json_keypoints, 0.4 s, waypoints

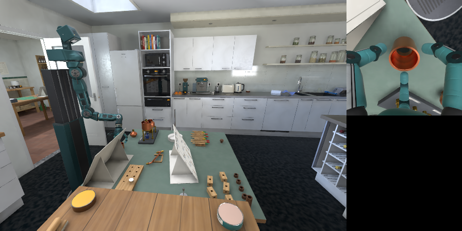R 354 35 64, 0 0 -100, -33 94 0, 72, tips 0 -44 153, 38 22 152, -38 22 152. Base. Camera 1070 -1110 744, -17 94 -31, 98 17 -1
{"arm": {"points": [354.1, 35.4, 184.4, 369.3, -7.9, 64.4, 339.2, 78.7, 64.4], "thumb": [0.0, -44.1, 152.7], "index": [38.2, 22.1, 152.2], "middle": [-38.2, 22.0, 152.1]}, "base": [0.0, 0.0, 0.000]}

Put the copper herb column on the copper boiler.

{"arm": {"points": [354.8, 35.6, 174.3, 369.5, -5.7, 54.3, 340.8, 77.0, 54.3], "thumb": [0.0, -41.0, 152.2], "index": [35.5, 20.6, 152.2], "middle": [-35.9, 20.7, 152.4]}, "base": [-0.4, 0.0, 0.000]}
